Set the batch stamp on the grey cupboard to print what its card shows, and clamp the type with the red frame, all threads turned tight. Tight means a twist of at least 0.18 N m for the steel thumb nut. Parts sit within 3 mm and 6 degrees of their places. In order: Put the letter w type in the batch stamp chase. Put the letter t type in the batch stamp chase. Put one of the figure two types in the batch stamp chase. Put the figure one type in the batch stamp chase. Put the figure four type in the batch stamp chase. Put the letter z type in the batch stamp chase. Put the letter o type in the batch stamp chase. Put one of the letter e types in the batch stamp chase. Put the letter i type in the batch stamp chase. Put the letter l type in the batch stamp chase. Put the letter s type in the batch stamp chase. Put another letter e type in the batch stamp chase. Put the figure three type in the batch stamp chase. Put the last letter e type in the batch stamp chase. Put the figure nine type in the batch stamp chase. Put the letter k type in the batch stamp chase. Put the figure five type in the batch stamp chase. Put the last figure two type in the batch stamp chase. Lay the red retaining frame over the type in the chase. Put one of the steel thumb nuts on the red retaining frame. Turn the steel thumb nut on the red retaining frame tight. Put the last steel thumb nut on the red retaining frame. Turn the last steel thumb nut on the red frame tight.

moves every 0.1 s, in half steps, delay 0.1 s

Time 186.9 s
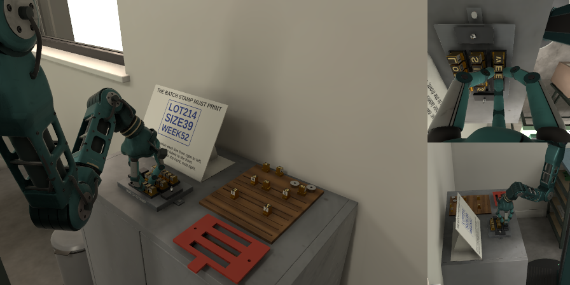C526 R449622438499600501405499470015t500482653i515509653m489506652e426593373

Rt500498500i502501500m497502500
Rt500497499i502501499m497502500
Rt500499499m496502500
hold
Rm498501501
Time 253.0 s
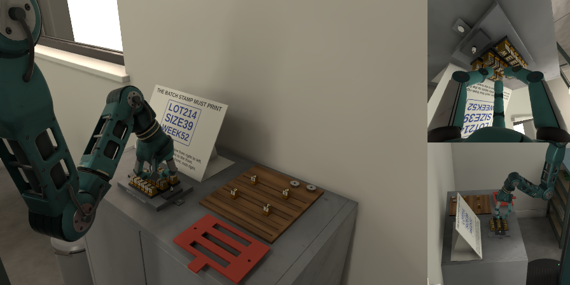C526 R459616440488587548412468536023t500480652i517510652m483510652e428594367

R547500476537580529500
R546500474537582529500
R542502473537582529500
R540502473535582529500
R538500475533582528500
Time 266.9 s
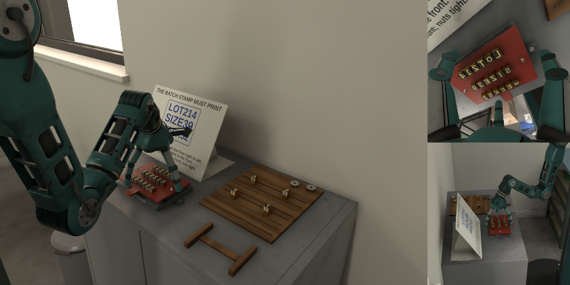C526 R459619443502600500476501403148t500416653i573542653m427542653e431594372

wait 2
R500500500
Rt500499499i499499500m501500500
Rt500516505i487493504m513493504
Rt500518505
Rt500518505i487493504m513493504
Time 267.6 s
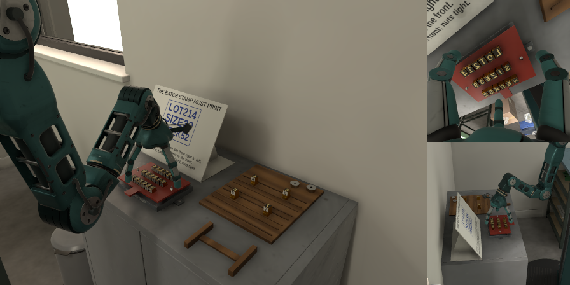C526 R459618443502600500476500403138t500423655i567539655m433539655e431593373

Rt500519504i487493503m513493503
Rt500519502i487493502m513493502
Rt500519502i487493502m513493502
Rt500515500i487493501m513493501
Rt500512499i487493500m513493500
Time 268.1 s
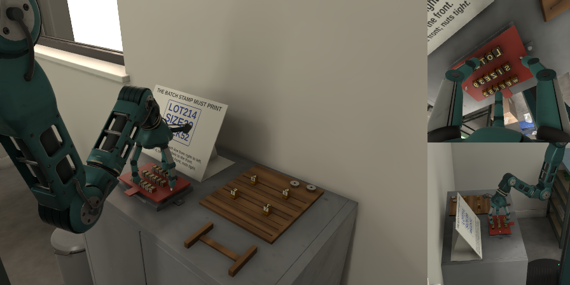C526 R459618443502600500476501403090t500452660i548528659m451528659e431593373

Rt500513499i487493500m513493500
Rt500517498i487493499m513493500
R500502498498500500500t500521497i490494499
Rt500521496i493496498
Rt500521496i495497498
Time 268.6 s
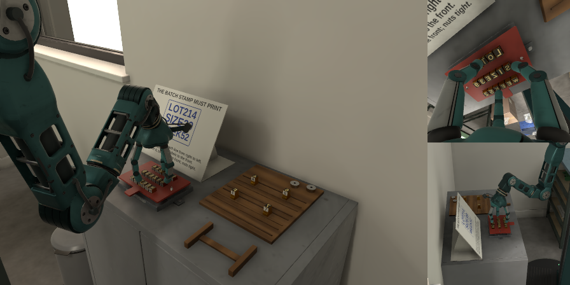C526 R459617443503600500476501403071t500457660i530518658m453527659e431593373

Rt500521496i496498498
R499504496t500521495i496498498m514492499
Rt500517495i496498498
Rt500503497i496498498
Rt500498497i497498497
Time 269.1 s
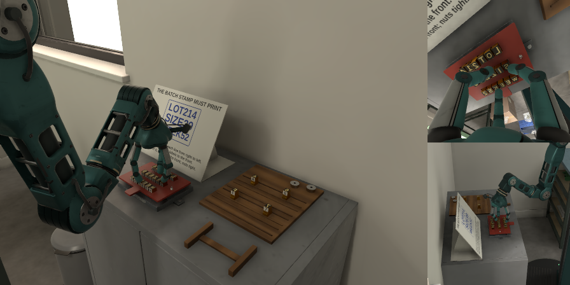C526 R458618442502600499477500403048t500481654i524514655m457525659e431593373

Rt500496498i497498497
Rt500497499i498499498
hold
Rm499501500
Rm487507499
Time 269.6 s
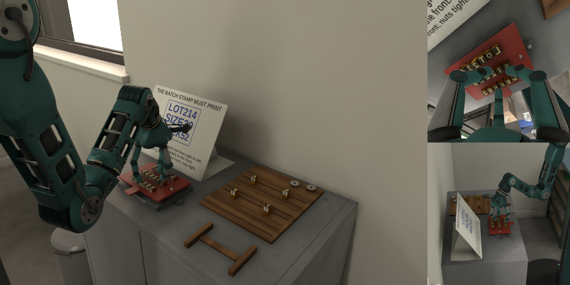C526 R458618442502600499477499403047t500477652i521512652m457525659e431593373

hold
Rm487507498
Rm495503497
Rm495503497
Rm495503497
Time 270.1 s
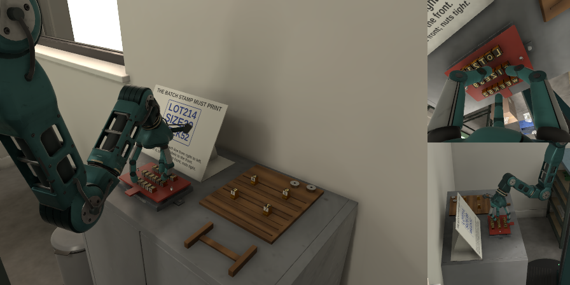C526 R459618443502600499476500403058t500477652i521512652m444532657e431593373

Rm495503497
hold
Rm499500498
Rm501499499
Rm502499499
Rm502499499
R504500501m500500499
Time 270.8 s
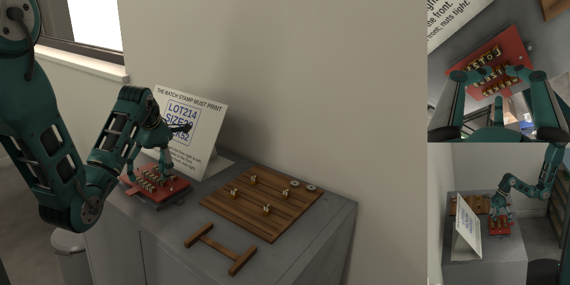C526 R458618443502600499476500403060t500477652i521512652m441534653e431593373

R522494501500502500500m504498500
R548488500500506500500m509495500
R585486499500512500500m511494500
R615490499500518500500m510494500
R631494499500522500500m511494500
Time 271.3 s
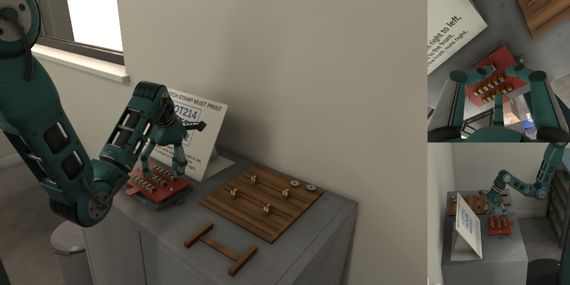C526 R471616443502600499470500404053t500477652i521512652m450529652e435592377

R635496499500522500500m511494500
R633496499502524500500m510494500
R633498499502524500500m510494500
R633500499500526500500m510494500
R633500499500526500500m510494500
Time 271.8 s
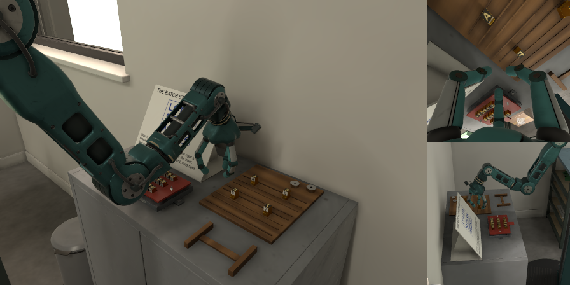C526 R506615442500600499451500413042t500477652i521512652m465520653e452586385

R635502499502526498500m510494500
R635504499502526498500m510494500
R625506498500522498500t500504499i494497498m504498499
R615506499500520498500t500499500i500500501m501499500
R591510499500516498500t500499500i499500500m501499500
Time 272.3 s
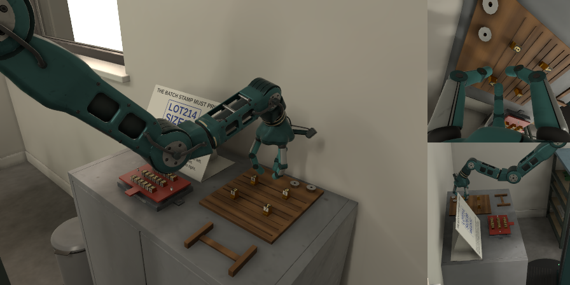C526 R540616441499600499433499426030t500478652i518511652m477513652e473572392

R564514502500510498500i503502501m503498501
R534528502m503498500
R512536502
R500530500
R498512502
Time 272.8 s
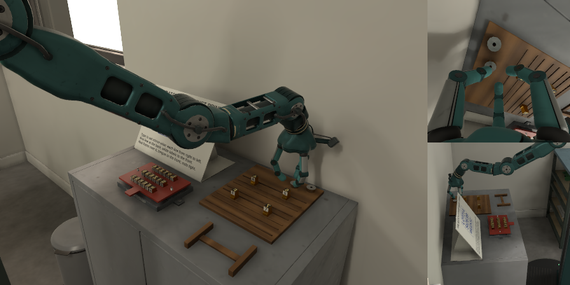C526 R552622441499600499429499430031t500476652i521512653m479512653e483560395

hold
hold
Rt500489500i499500500
Rt500487501
Rt500487500
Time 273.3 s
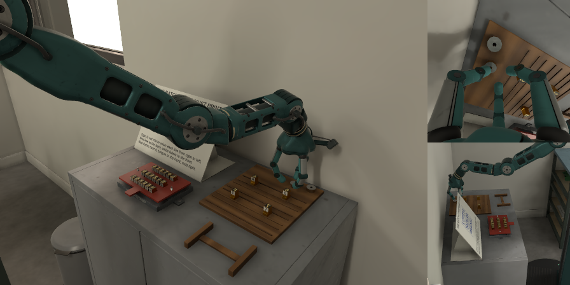C526 R551623442500600500429500430035t500471652i521512653m479512652e483561395

Rt500487500
Rt500491500
hold
hold
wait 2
R500506500500502500500
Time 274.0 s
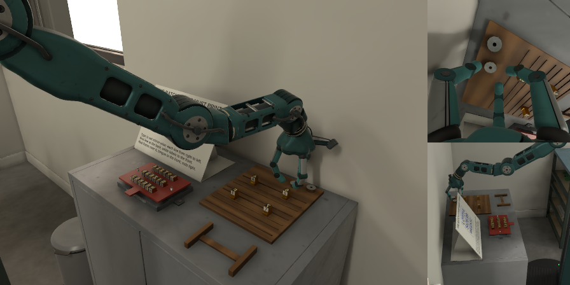C526 R551623442500600500429500430044t500456653i520512653m479512652e483561395

R500512500
R500514500
R502514502
R500512500
R500506500
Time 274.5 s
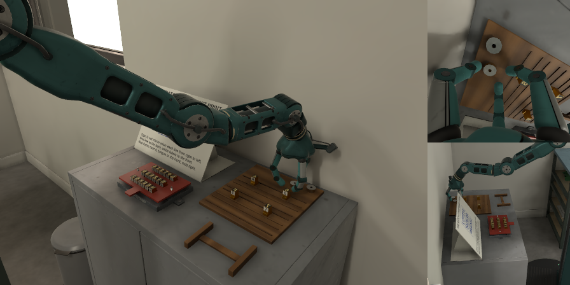C526 R551626442500600500428500431044t500456653i520512653m479512652e483560395

hold
R500500500
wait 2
Rt500512501
hold
Rt500513500
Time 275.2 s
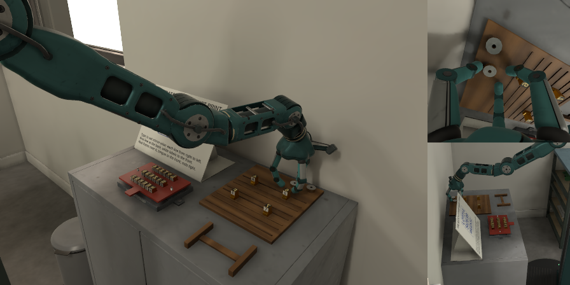C526 R551627442500600500428500431041t500461653i520512653m479512652e483560395

R500500500t500514499
Rt500514498
Rt500510499
Rt500502500
Rt500498500
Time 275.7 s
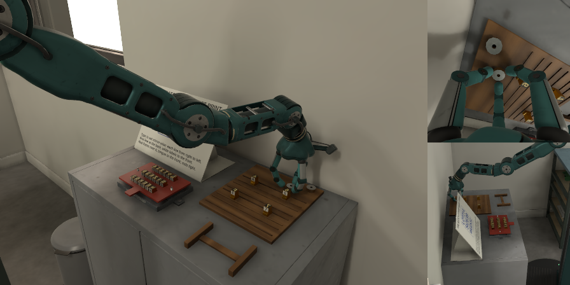C526 R551627442500600500428500431029t500480652i520512653m479512652e483560395

hold
Rt500498500
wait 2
R500502500
R500504500
hold
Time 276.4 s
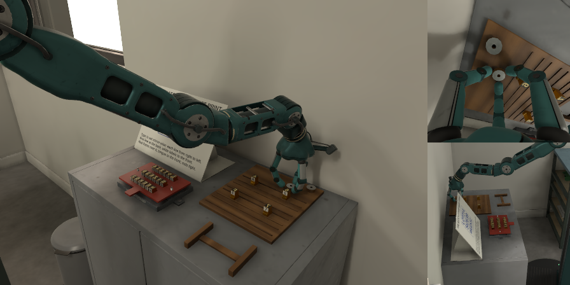C526 R551627442500600500428500431031t500477652i520512653m479512652e483560395

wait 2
Rt500505500i495497500m504498500
hold
Rt500505500i495497500m504498500
Ri499499500m504497500
Ri497499499m502499499
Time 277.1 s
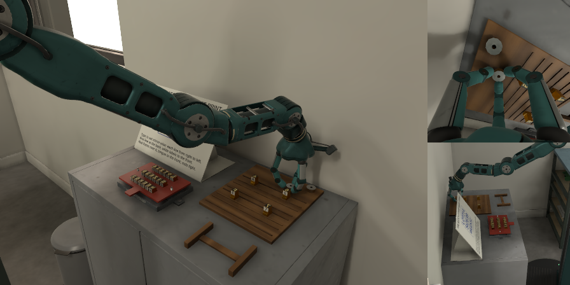C526 R551627442500600500428500431023t500481653i517510653m482510653e484560395

Rt500505497i493496496m506497497
Ri492495496
Rt500504498i494496497m505497498
hold
hold
R500462500i495497498
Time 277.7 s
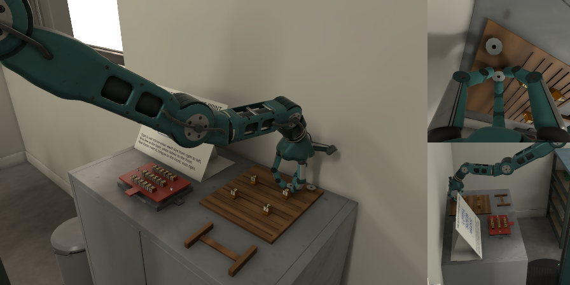C526 R551627442500600500428500431021t500481652i516509653m483510652e483560395

R496430499
R474436499500492502500
R444468497498482504500t500505498i494496497m505497497
R410486497495466505500i493496497m506496497
R383492497495454507500t500506498
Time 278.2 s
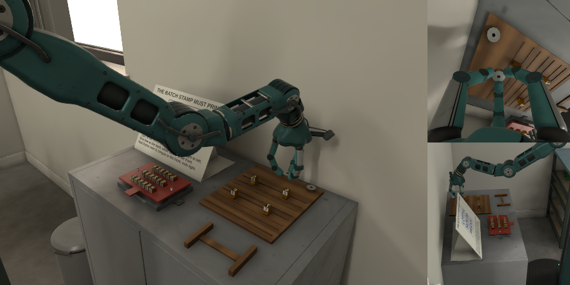C526 R546616441499600499432499427021t500481652i516509653m483510652e479565393

R369496497495446509500i492495496
R367496501495440509500
R366498505495434507500
R366500509497430508500
R369500514497426506500
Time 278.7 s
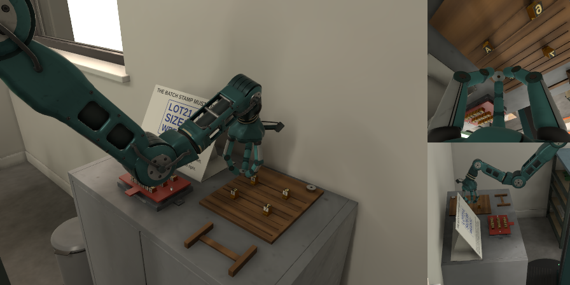C526 R514615441496600494475493404021t500481652i516509652m483510652e464579389

R371500518499424506500
R374500522501426504500
R376502527503426504500
R377504531503426504500
R377504535505426505500
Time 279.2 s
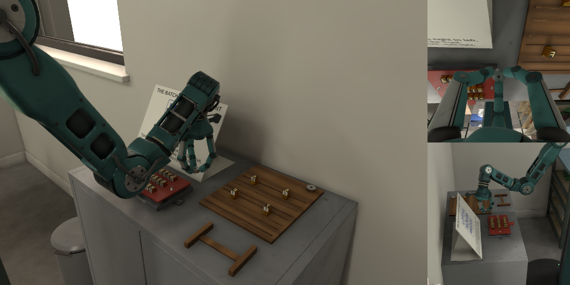C526 R481615446499600492539493408021t500481652i516509652m483510652e451585389

R374504538508428503500
R376504543508430503500
R388506540508440503500
R407508535508452503500
R436512524506468503500
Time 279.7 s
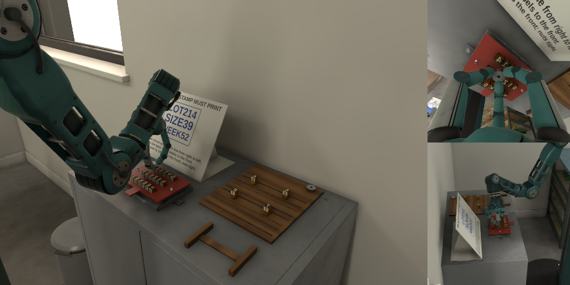C526 R450616455501600497586497448021t500481652i516509652m483510652e440586393

R464514514504482502500i493495497
R485510506
R496504501500498502500
R500500500
Rt500505498i494496497m505497497
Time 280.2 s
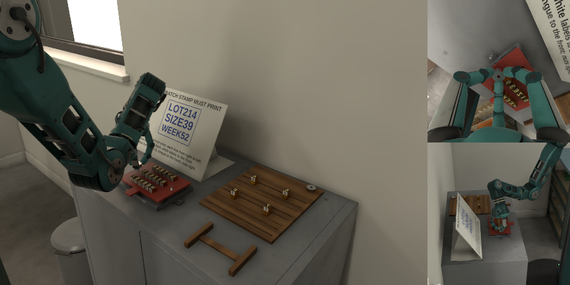C526 R440618459500600500593500463021t500481652i516509653m483510652e437586395

Rt500504498i495496498m504497498
hold
hold
R500504500i495496497
R500510500
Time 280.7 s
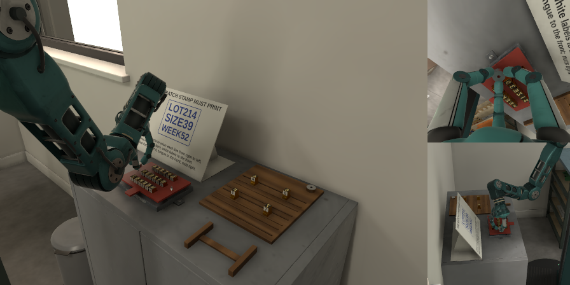C526 R440618459500600500593500463021t500481652i516509653m483510652e437586395

R500512500
R500510500
R500510500
R500508500
R500506500
